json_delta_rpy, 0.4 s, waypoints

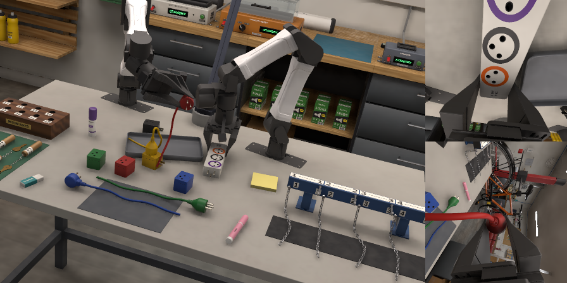R 404 133 245, 27 93 -24, -24 31 92, 35. L 207 156 21, -14 -6 -99, 30 -95 1, 54. Camera 1614 781 819, -81 -37 -45, -47 87 13

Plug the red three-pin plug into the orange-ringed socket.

{"right": {"position": {"x": 0.0, "y": -0.2, "z": -0.1}, "grip": 0.33}, "left": {"position": {"x": 0.7, "y": -3.5, "z": -0.5}, "rotation": {"roll": 0.8, "pitch": -3.0, "yaw": -0.6}, "grip": 0.91}}
